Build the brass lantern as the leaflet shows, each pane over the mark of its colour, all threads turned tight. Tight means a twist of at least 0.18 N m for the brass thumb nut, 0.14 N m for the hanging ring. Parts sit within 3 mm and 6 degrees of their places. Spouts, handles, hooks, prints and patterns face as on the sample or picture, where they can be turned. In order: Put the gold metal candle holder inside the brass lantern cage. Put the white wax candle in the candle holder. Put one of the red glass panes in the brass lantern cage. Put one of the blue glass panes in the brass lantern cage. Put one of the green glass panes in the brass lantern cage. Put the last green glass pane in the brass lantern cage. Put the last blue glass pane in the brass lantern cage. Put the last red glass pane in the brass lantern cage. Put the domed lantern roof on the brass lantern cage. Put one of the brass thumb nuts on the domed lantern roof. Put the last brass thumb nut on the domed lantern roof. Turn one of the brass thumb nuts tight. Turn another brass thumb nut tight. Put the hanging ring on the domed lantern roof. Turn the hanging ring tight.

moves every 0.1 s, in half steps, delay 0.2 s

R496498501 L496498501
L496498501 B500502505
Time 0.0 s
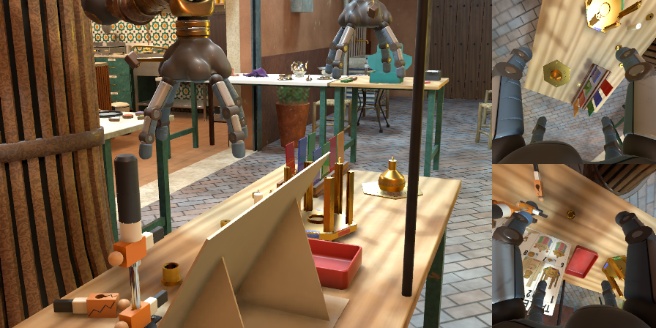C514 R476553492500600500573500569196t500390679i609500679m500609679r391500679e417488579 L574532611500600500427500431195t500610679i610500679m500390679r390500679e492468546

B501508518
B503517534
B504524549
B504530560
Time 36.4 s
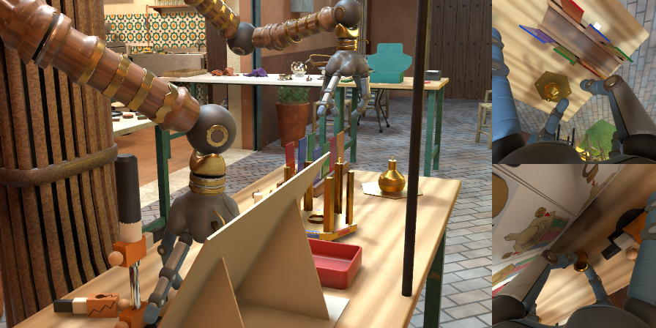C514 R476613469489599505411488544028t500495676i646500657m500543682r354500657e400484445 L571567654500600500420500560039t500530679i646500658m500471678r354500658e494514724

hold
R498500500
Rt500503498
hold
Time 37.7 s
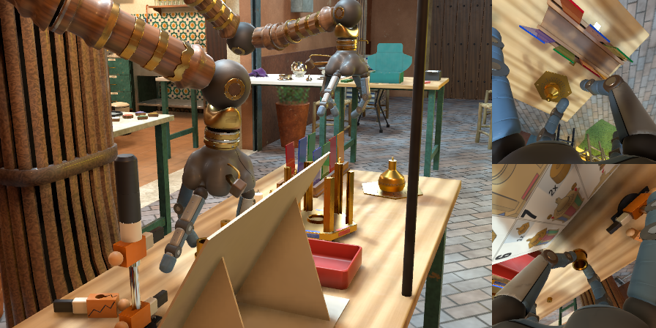C514 R486593481490599505412488546027t500494677i646500657m500540682r354500657e407474444 L571567654500600500420500560039t500530679i646500658m500471678r354500658e494514724

R554452573500514500500e565496520
R555454575502512500500e567496523
R555456575502512500500e567494525
R556456573500512500500
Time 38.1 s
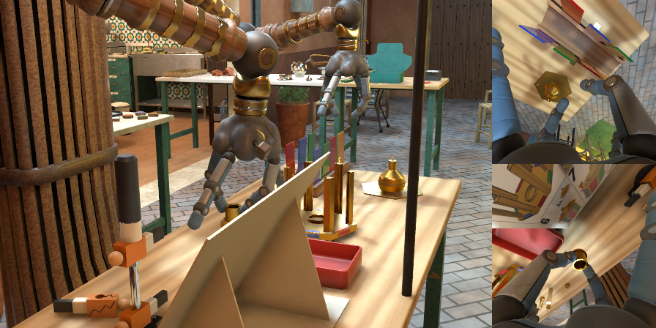C514 R498583497490599506417488554027t500494677i646500657m500540682r354500657e420472447 L571567654500600500420500560039t500530679i646500658m500471678r354500658e494514724

R557458576500512498500
R557460576500512498500
R555462575500512500500e572496540
R555462575500512500500e573494544
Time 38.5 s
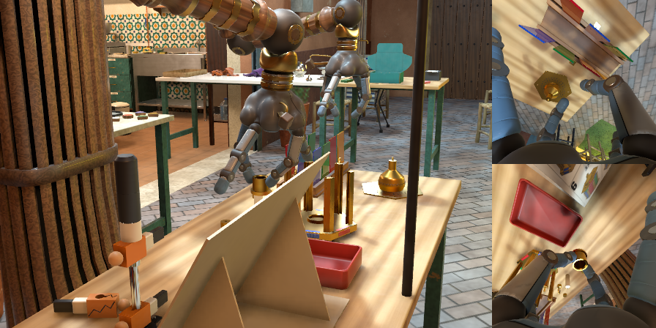C514 R513573516491599507423488563027t500494677i646500657m500540682r354500657e434472454 L571567654500600500420500560039t500530679i646500658m500471678r354500658e494514724

R557464576500512498500e572494548
R557466578502512498500e572494552
R557470578502512498500e569498556 L496498499
R559472578500512498500e566500559
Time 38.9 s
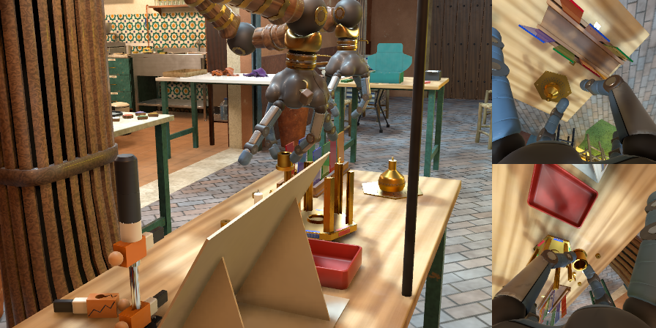C514 R524567531491599508429488569027t500494677i646500657m500540682r354500657e450470464 L571567654500600500420500560039t500530679i646500658m500471678r354500658e494514724

R559480578500510498500e569504568
R557490576500506498500e566504571
R542508559e550510560
R526524537
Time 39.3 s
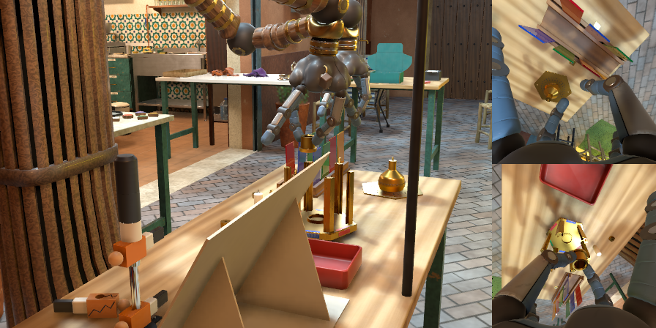C514 R538563548492599508434488574027t500494677i646500657m500540682r354500657e464469478 L571567654500600500420500560039t500530679i646500658m500471678r354500658e494514724

R511528516
R502522502
R496512497
hold
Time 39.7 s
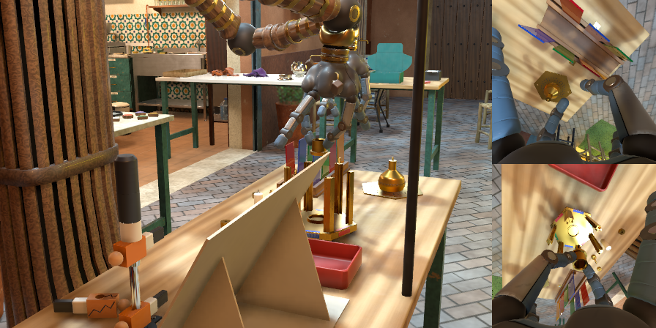C514 R542569553492599508434489574027t500494677i646500657m500540682r354500657e468473483 L571567654500600500420500560039t500530679i646500658m500471678r354500658e494514724

hold
hold
hold
hold
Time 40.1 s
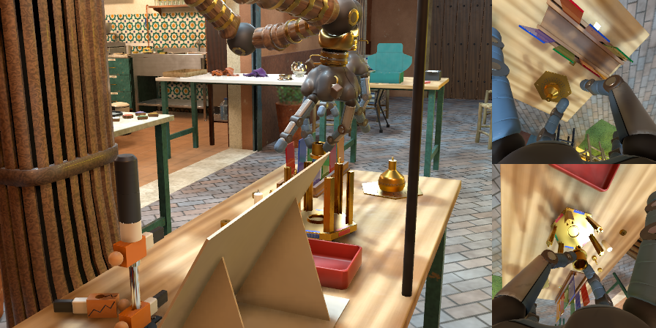C514 R542569553493599508434489574027t500494677i646500657m500540682r354500657e468473483 L571567654500600499420500560039t500530679i646500658m500471678r354500658e494514724

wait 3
R494498499
hold
R496498497
hold
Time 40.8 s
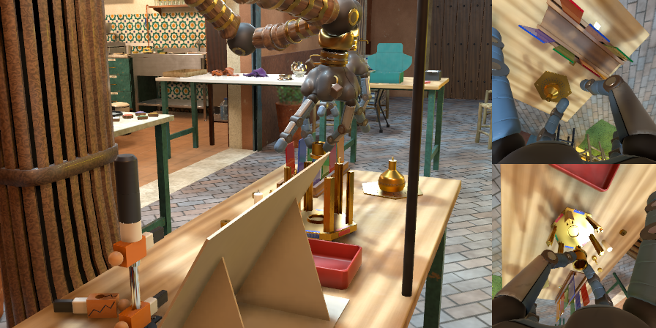C514 R542569553493599508434489574027t500494677i646500657m500540682r354500657e468473483 L571567654500600499420500560039t500530679i646500658m500471678r354500658e494514724

hold
R498520500500502500500
R498546500
R496562499e503532519
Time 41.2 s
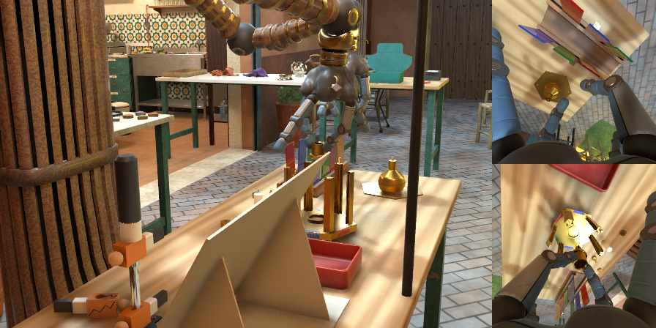C514 R542571553493599509434489575027t500494677i646500657m500540682r354500657e468474483 L571567654500600499420500560039t500530679i646500658m500471678r354500658e494514724

R498568498500500500500e504532523
R496570497e503538525
R496568499e502540525
R496568499e501540527
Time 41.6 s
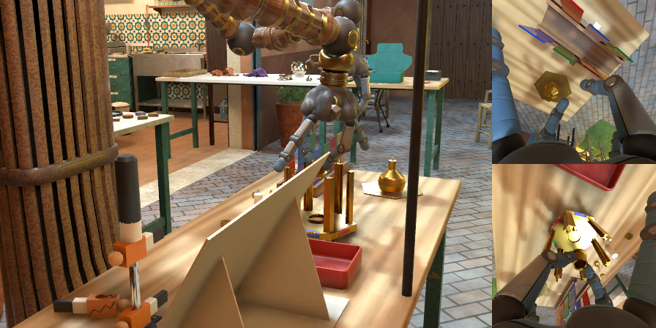C514 R542584553492599509435488575027t500494677i646500657m500540682r354500657e468482488 L571567654500600500420500560039t500530679i646500658m500471678r354500658e494514724

R498566500e501538529
R496558499e501534527
R496548499e502528523
R498526498
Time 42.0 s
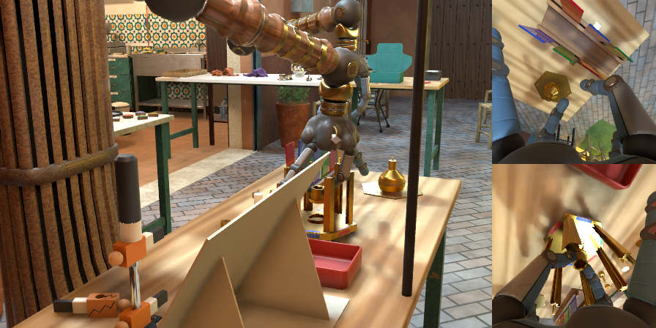C514 R542600553492599509435488575027t500494677i646500657m500540682r354500657e467490492 L571567654500600499420500560039t500530679i646500658m500471678r354500658e494514724

R498508500
hold
hold
hold
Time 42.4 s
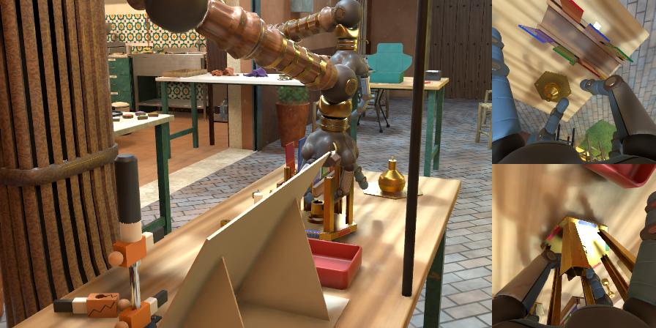C514 R542604553492599509435488575027t500494677i646500657m500540682r354500657e467492494 L571567654500600499420500560039t500530679i646500658m500471678r354500658e494514724

R496504499
R496510499
R496512499
R498508500
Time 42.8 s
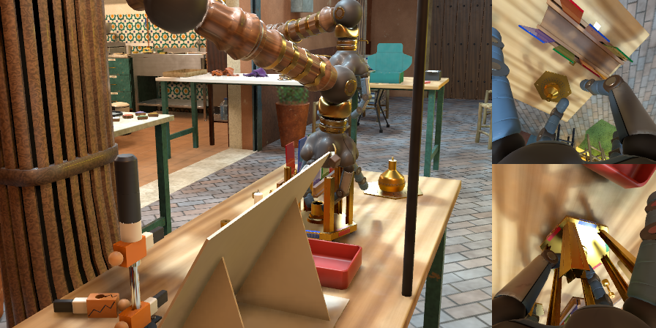C514 R542606553492599508435489575027t500494677i646500657m500540682r354500657e467492494 L571567654500600499420500560039t500530679i646500658m500471678r354500658e494514724

R496504499
hold
hold
R498498500
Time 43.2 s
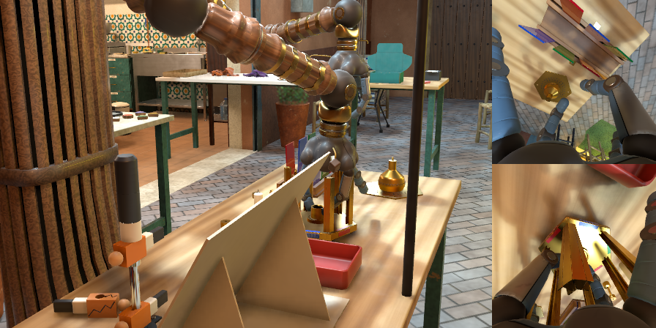C514 R542607553492599508435489575027t500494677i646500657m499540682r354500657e467493495 L571567654500600499420500560039t500530679i646500658m500471678r354500658e494514724

Rt500490502m500509500
Rt500491500m500508499
Rt500491500
Rt500495501m500506499
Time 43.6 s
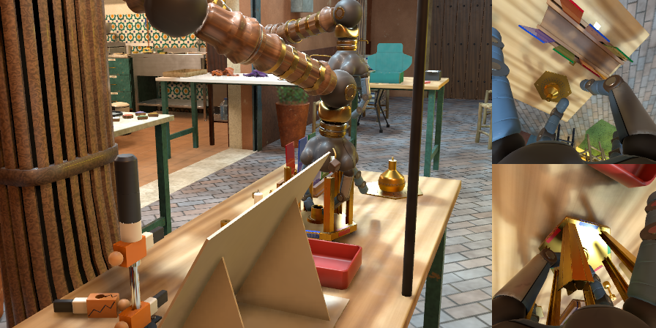C514 R542607553492599508435489575039t500487678i646500657m499545681r354500657e467493495 L571567654500600499420500560039t500530679i646500658m500471678r354500658e494514724

Rt500499502m500503499
Rt500502502
Rm501500499
Rt500502500
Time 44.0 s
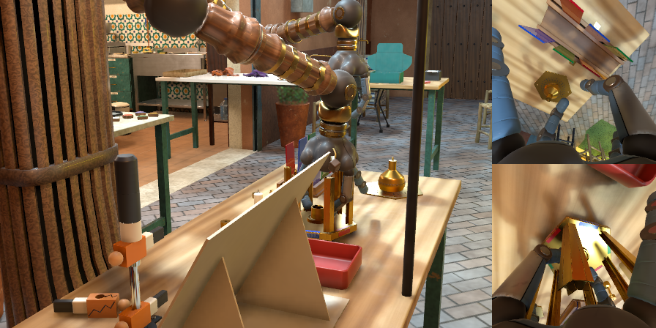C514 R542607553492599508435489575046t500484680i646500657m499550680r354500657e467493495 L571567654500600499420500560039t500530679i646500658m500471678r354500658e494514724

hold
Rm500500499
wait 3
R496470499
R496440499
R498416498e506456477
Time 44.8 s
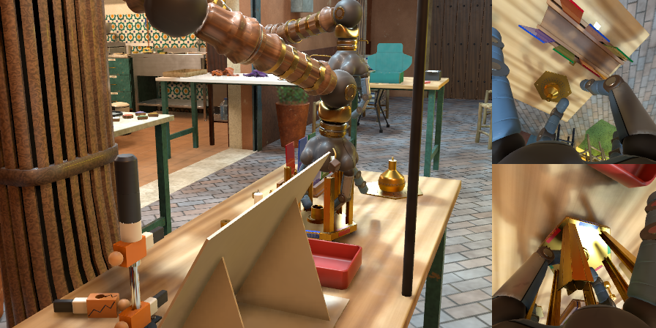C514 R542605553492599509435488575045t500485679i646500657m500550679r354500657e467492494 L571567654500600499420500560039t500530679i646500658m500471678r354500658e494514724

R498404500e508448477
R498398498e506448477
R498402500e506452481
R498416500e506458487
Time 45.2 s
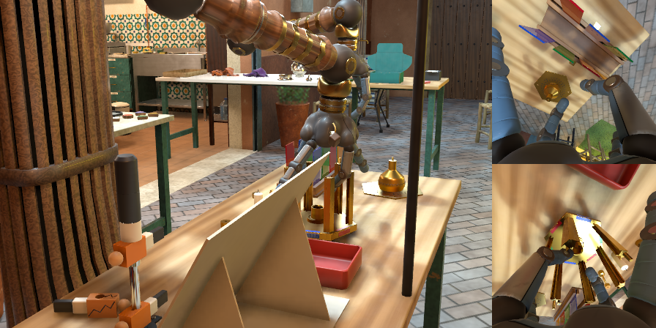C514 R542588553493599508435489575045t500485679i646500657m500550679r354500657e467482487 L571567654500600499420500560039t500530679i646500658m500471678r354500658e494514724

R498434500
R498462502
hold
hold
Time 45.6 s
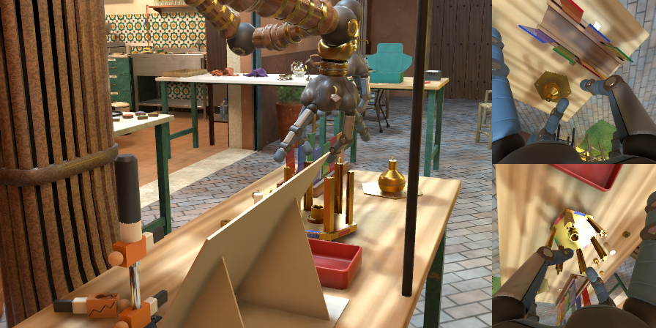C514 R542571553493599508435489575045t500485679i646500657m500550679r354500657e468474484 L571567654500600499420500560039t500530679i646500658m500471678r354500658e494514724

hold
R496498497
hold
hold
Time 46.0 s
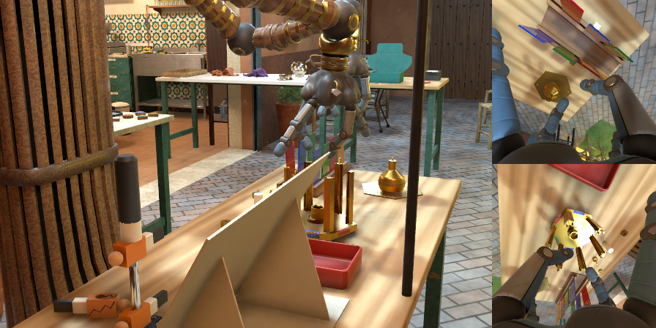C514 R542571553492599508435489575045t500485679i646500657m500550679r354500657e468474484 L571567654500600499420500560039t500530679i646500658m500471678r354500658e494514724

hold
R487478506500502498500t500485499m500495500
R471456515498506498500m500489500
R444446528496510497500m500488500e493472480
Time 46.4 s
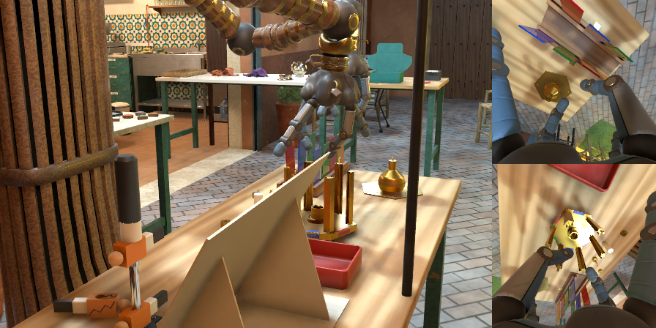C514 R540568554493599509435489576050t500477679i646500657m500547679r354500657e467474483 L571567654500600499420500560039t500530679i646500658m500471678r354500658e494514724

R421450540496514497500m500488500e491474480
R410466548496514497500m500495500e491486484
R405488552496514499500t500507497i497500503m500492496r503500503e493502493
R409520550498514500500t500500501i500500501m500498500r500500501e497520504
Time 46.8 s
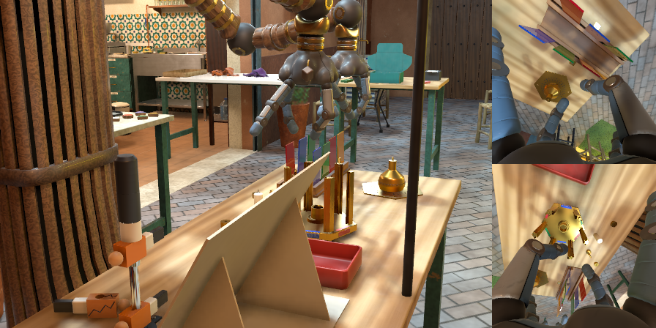C514 R524560563497600506443494582045t500471678i646500657m500535679r354500657e464468477 L571567654500600499420500560039t500530679i646500658m500471678r354500658e494514724

R419548544498514500500t500498501m500497501e498534510
R432572536496514499500i501500499r499500499e499548516
R448588527496516499500t500501499m500497499e500558524
R464600518496514499500t500511495i498500502m500486493r502500502e497562526
